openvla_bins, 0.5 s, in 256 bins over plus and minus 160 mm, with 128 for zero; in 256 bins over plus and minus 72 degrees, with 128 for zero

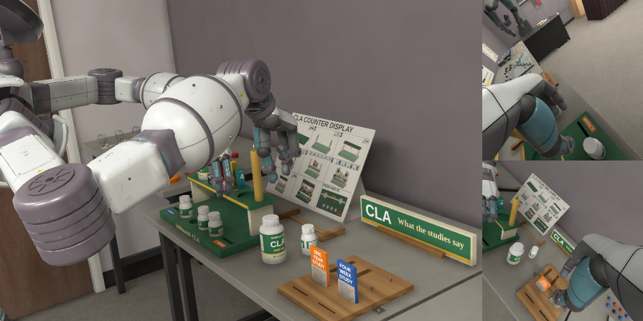R 84 22 1289, 11 95 30, 63 -30 72, 15, tips 22 34 153, 23 83 155, 9 54 93. L -62 75 1692, 8 95 29, -34 -25 91, 56, tips 21 -19 153, 33 -96 154, 9 -96 154. Base. Camera 744, -10 -95 -29

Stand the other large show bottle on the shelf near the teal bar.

140 144 81 128 127 127 31 128 128 128 128 128 128 128 128 128 151 121 102 122 71 111 121 128 128 128 128 128 128 128 128 128 128 128 128
